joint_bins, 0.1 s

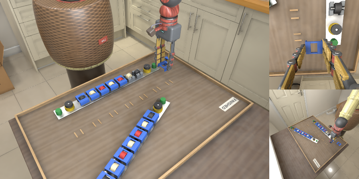R joints -1 20 45 86 0 28 -75, 564 8 76, 0 0 -100, -97 24 0, 44. Torso joints 367. Base. Camera 940 -641 599, -48 57 -67, 78 63 -2

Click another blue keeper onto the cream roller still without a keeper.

135 122 131 135 128 124 121 67 128 128 128 128
